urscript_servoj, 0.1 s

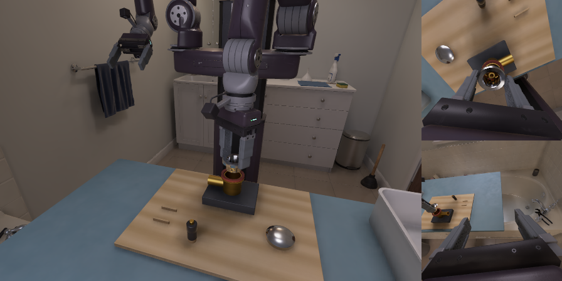R joints 84 -1 41 144 91 54 -6, 256 -310 1164, 81 10 -58, 14 -99 2, 94. L joints -15 56 -3 114 1 12 157, 425 89 985, 1 -1 -100, -61 -79 0, 57. Torso joints 887. Base. Camera 882 170 1240, -87 -27 -42, -30 95 1
servoj([1.4708, -0.0124, 0.7148, 2.5084, 1.5958, 0.9511, -0.1121]) # right
rq_move(0) # right
servoj([-0.2639, 0.9820, -0.0497, 1.9822, 0.0180, 0.2179, 2.7356]) # left
rq_move(101) # left
set_torso([0.887])
set_base([0.000, 0.000, 0.0000])

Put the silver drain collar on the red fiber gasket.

servoj([-0.2668, 0.9850, -0.0470, 1.9825, 0.0186, 0.2124, 2.7378]) # left
rq_move(119) # left
